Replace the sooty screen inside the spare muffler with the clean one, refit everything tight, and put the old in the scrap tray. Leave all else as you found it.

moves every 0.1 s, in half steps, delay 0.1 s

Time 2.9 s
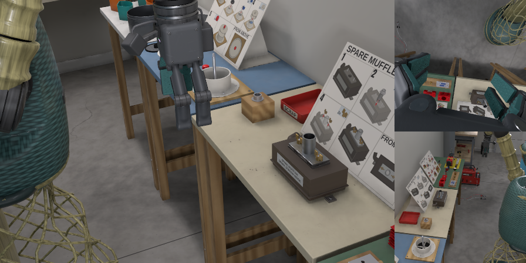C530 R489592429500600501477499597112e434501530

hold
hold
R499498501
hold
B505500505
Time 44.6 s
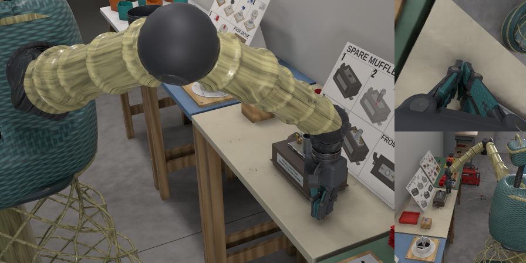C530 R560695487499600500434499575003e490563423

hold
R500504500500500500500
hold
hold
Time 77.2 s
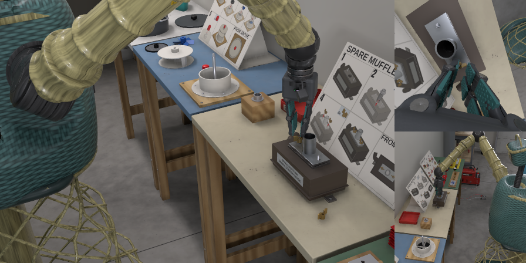C530 R555669540500600500411500546017e500538461

R506508495500618500500
R503514497500584500500
R500520500500534500483
R499518501500472500500e514522482
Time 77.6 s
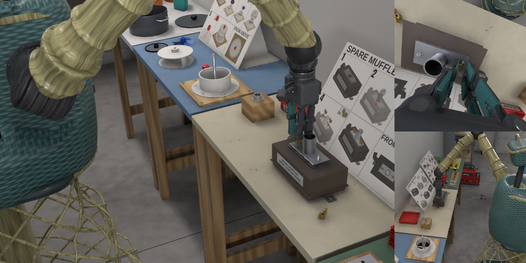C530 R556671539500600500462500592017e498530474

R500508500500418500500e516542446
R496502504500388500500e517552432
R496500504500382500500
R496500504500382500500e512554438
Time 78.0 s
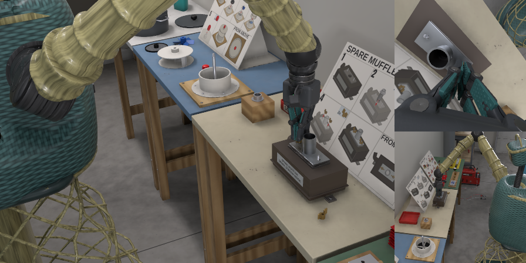C530 R556672539500600499417501555003e501536466

R496500504500384500500
R497498503501384501500e511552450
R496498501499386501500
R496498501500388500500e507544459
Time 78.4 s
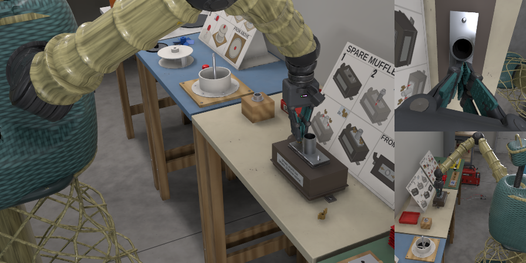C530 R555672539500600500403500474003e503546455

R496496501500390500500
R497496500500400500500e505538469
R499498501500440500500
hold
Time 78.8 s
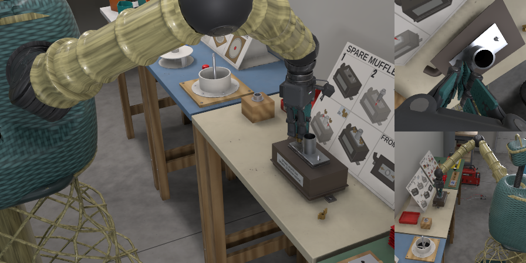C530 R554672539500600499447500415003e504554448

hold
R499494501
R497478503
R493464507501502501500
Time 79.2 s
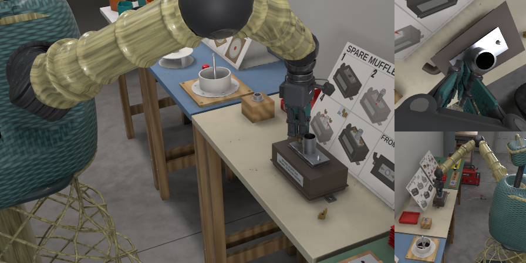C530 R554671539500600500450500414003e504555447

R472466525501510501500
R451478541500520500500
R440488550499524499500e499468535
R438496553500524500500e504472537
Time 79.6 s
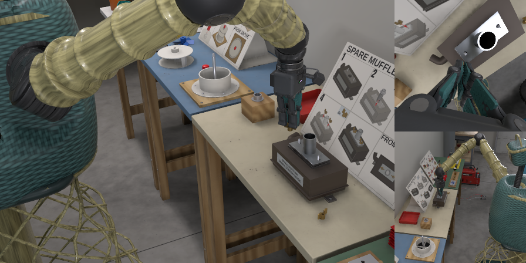C530 R547665545500600500441500419003e502550449

R436504552501524501500e506474543
R439514549501522501500e509476549
R449538542501520501500e517488555
R461560535501516501500e527502557
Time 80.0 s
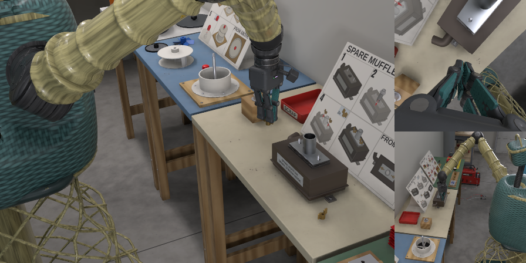C530 R534667556501600500428500430003e503544459

R476580518e534520547
R493588507500504500500e539532540
R499588501e538536536
R500578500e531534531
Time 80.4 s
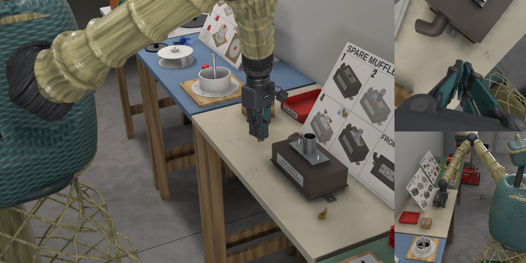C530 R530685560499600500424499435003e511547470

R500554500
R497528500
R499512501
R499506499500500500516
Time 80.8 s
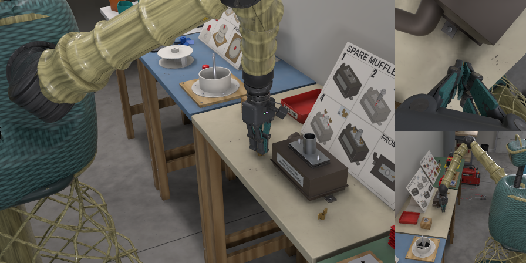C530 R530694560500600500424500435003e515552475

hold
R500506500
hold
R499498501
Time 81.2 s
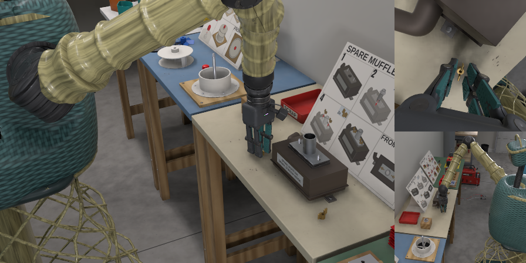C530 R531695560500600500424500435022e516553476

hold
hold
hold
R500470500
R499440501e476474470
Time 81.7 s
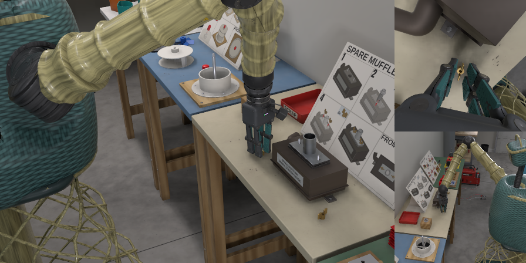C530 R530695560500600500424500435022e516553476

R499412501e466464458
R499398499e459460457
R507394493500502500500e455462449
R518400484500506500500e455470446
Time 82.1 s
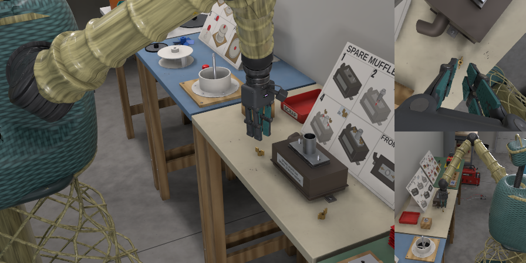C530 R530678559500600500424500435022e509545468

R539420460500512500500e459484440
R557446438499518501534e468500437
R569474425499522501500e476514441
R575492422499524501500e483520448
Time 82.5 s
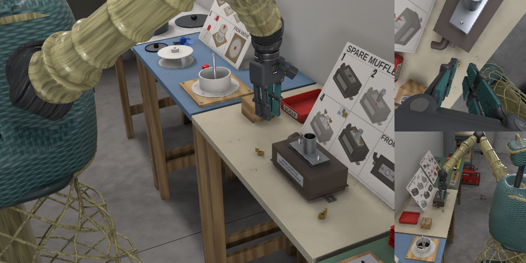C530 R538661551500600500419500441022e500542455

R575500422499526501500e487522455
R572500425499524499500e489520461
R559500437499520499500e492516470
R541502453499514499500
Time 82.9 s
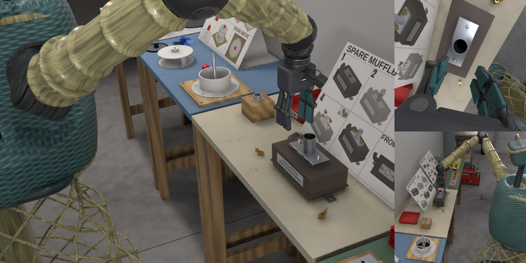C530 R553660535500600501410500457056e497547444

R523502477499508499500
R507500493
hold
hold
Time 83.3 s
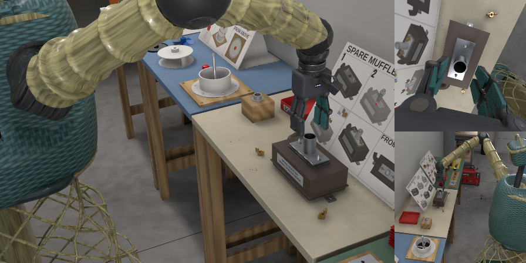C530 R559660528500600501407500463056e496548441

R503518500
R503538500500498500490
R503550500
R501546501e518518508
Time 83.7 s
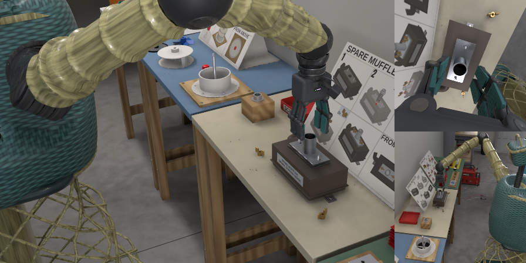C530 R559664528500600500407500463056e497549442

R499536501e514516506
R499522501e508510503
R499510501e504504502
R499504501e501502501
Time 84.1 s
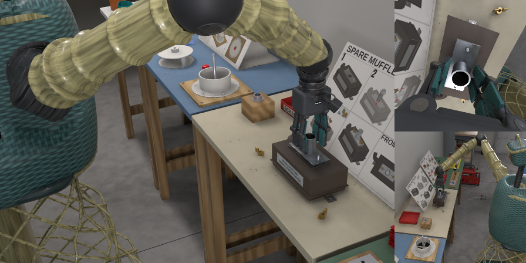C530 R560672528500600500407500462046e500552444

Re501500501
hold
R500498500500500500460
R500500500500500500460
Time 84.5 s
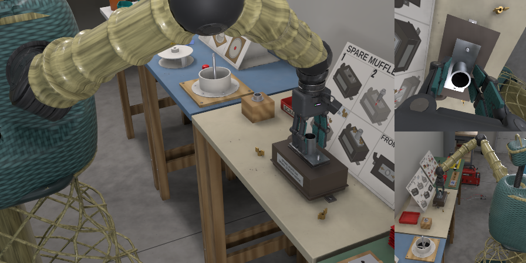C530 R560673528500600500407500462046e501552444

R500498500500500500460
R499498501499500499468
hold
R499498501500500500500
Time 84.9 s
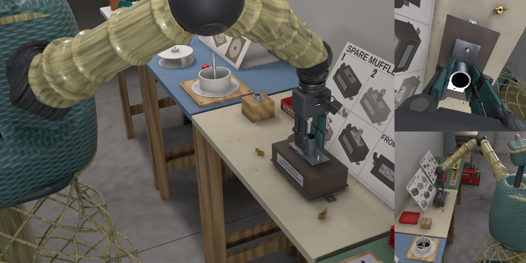C530 R560673528500600500407500462032e501552444

hold
hold
hold
hold
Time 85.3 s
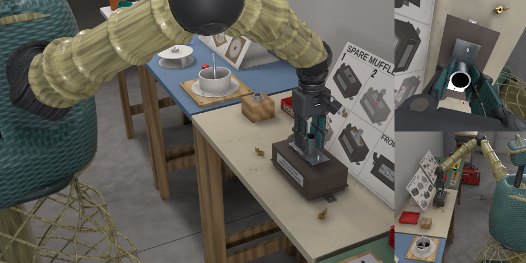C530 R560673528500600500407500462031e501552444

R500480500
R499460501
R494450508e485484495
R485454522e489484502
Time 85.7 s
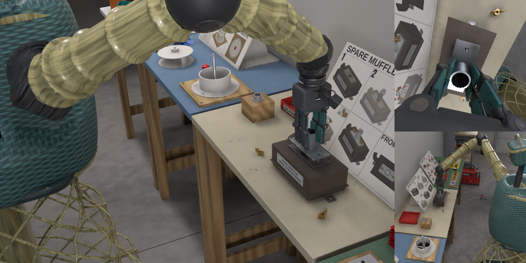C530 R559668528500600500407500462031e499551444

R467466551e499476525
R449482578e510468550
R438494593e518468565
R435496595e517468570
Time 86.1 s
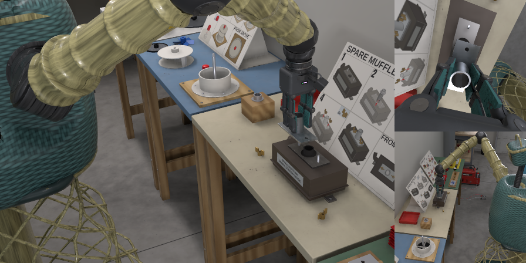C530 R552663540500600500407500462031e499546449

R434498594e517470573
R437498594e515472577
R438498596e515474580
R435500595e514476584
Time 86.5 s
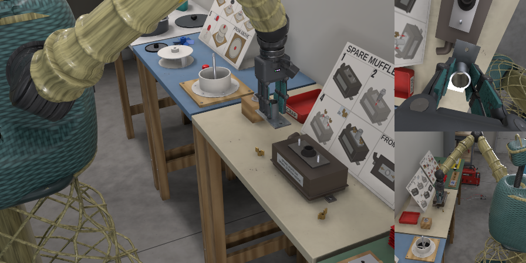C530 R538663560500600499407500462031e502538465

R435502595e514480587
R438512590
R451538571
R466564549
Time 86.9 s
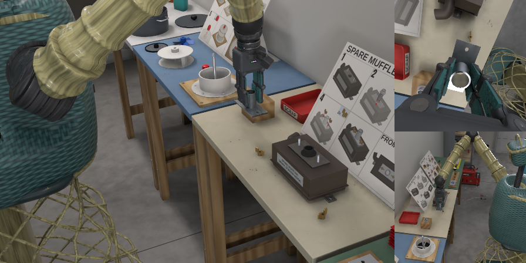C530 R525665580500600499407500462031e505533485

R483582526e533532561
R495590510e535540549
R500586500e532540541
R501576499e526536538
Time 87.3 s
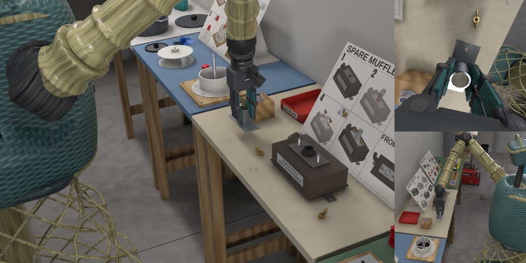C530 R522683585500600500407500462031e512539500

R500552500
R499530499
R499512499
R499504499500500500519
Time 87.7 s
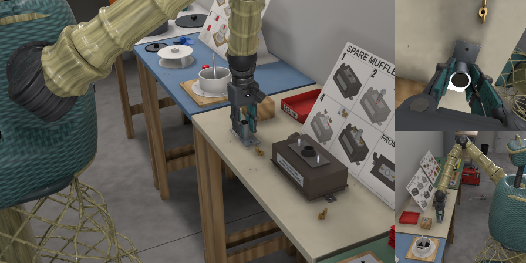C530 R522693585500600500407500462031e516544506

R500502500
hold
R500500500
hold
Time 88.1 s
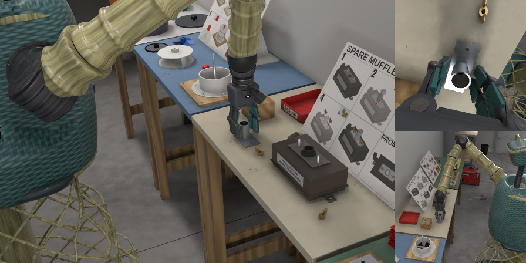C530 R522693585500600500407500462051e516545506

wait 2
R500476500
R500450500
R499426501e477468459
R500418497e473468449
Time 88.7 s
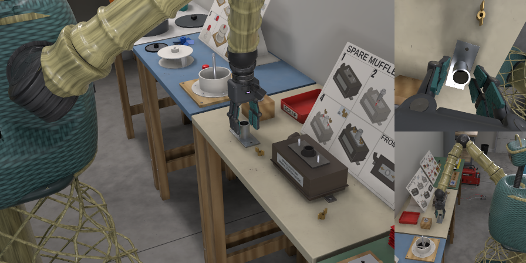C530 R522688585500600500407500462051e514542504

R512414481e470470433
R526416463500500500506e471476419
R540438440e477490411
R551468422e483508408
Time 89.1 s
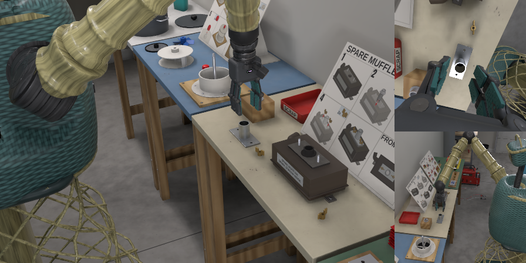C530 R524670581500600500407500462053e508535490

R559490415e488520412
R562498413e489524416
R560500411e489524421
R559502410e486524427
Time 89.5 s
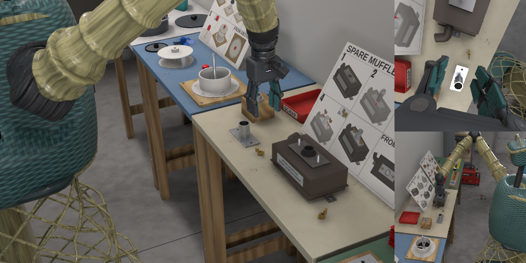C530 R536666563500600501407500462057e504538470

R559502410e484526428
R559502410e484528431
R560502411e484528437
R557500417e485526444
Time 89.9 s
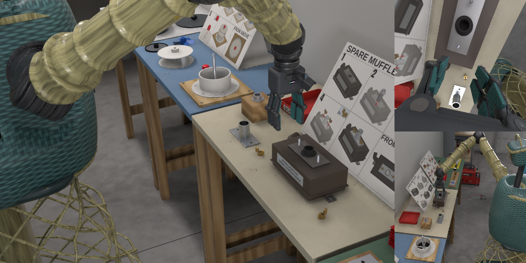C530 R549666544500600501407500462057e501544453

R546500432e487522458
R532500452497502500500e492514473
R516502475
hold
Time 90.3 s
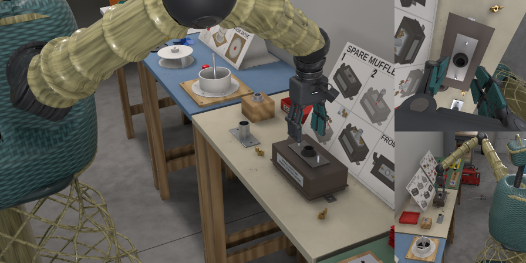C530 R559666529499600501407500463057e498550443

hold
hold
R500518500500500500488
R500538500
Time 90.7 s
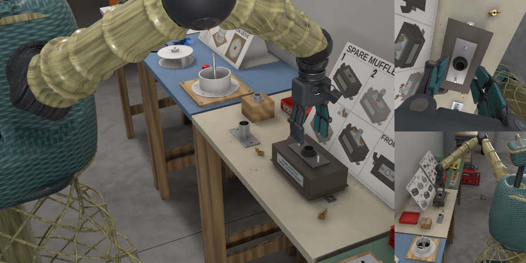C530 R559666528500600500407500463057e498550443

R501546501
R501538501
R500528500
R499516501
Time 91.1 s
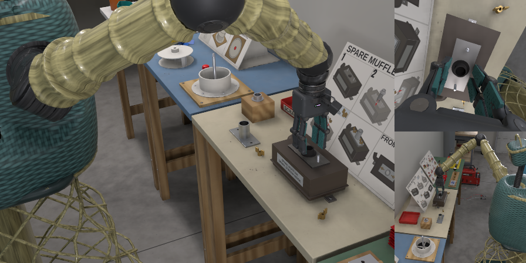C530 R560675528499600500407499463045e501552446

R499508501
R499504501
hold
R499500499499500499460
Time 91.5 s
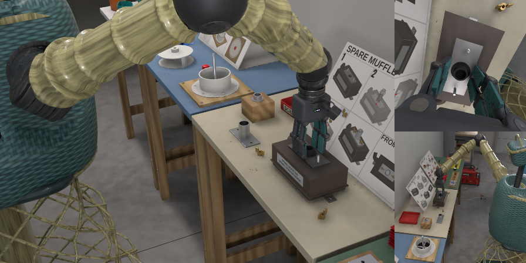C530 R560677528499600500407500463045e502553446

R500500500499500499460e500506494
R499500501500500500460e500506494
R499500501500500500476
hold
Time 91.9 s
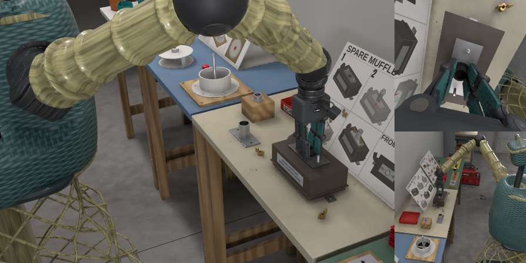C530 R560677528500600500407500463023e502553446

hold
hold
hold
R500476500
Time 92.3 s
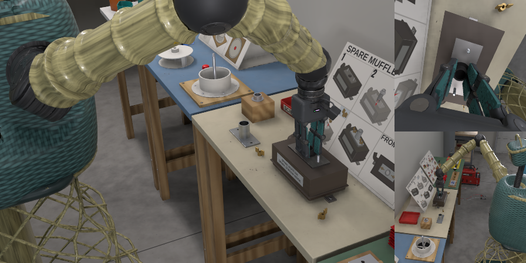C530 R559677528500600500407500463023e502553446

R500452500
R499436501
R498432504e478484485
R496434520e483480496
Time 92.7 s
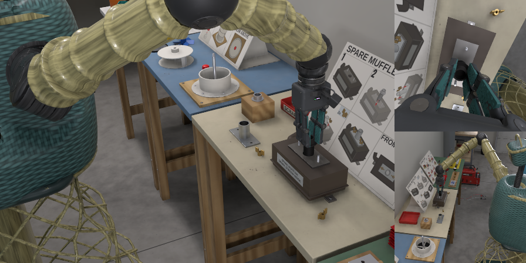C530 R559667528500600500407500463023e499550444

R492440539
R486460571
R482482597
R478496608e532480581
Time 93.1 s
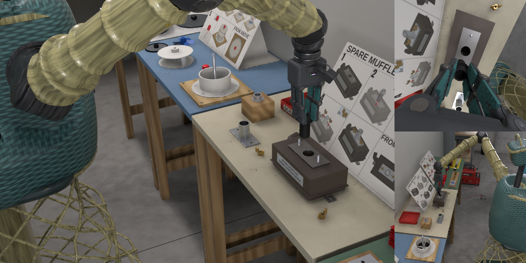C530 R557657539500600499407500463023e498544449

R478500608
R478502605503500500500
R480500607
R478502608e525492585
